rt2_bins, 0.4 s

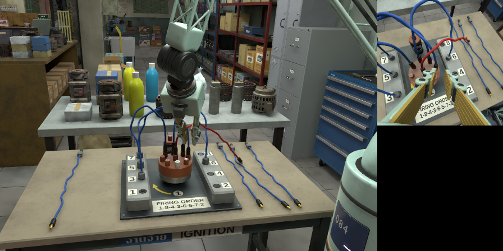R 488 -424 225, -21 -45 -87, -90 43 -1, 24. Base. Camera 675 587 655, -17 -92 -35, -99 17 3

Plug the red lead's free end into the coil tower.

0 66 112 119 163 109 101 220 128 128 128
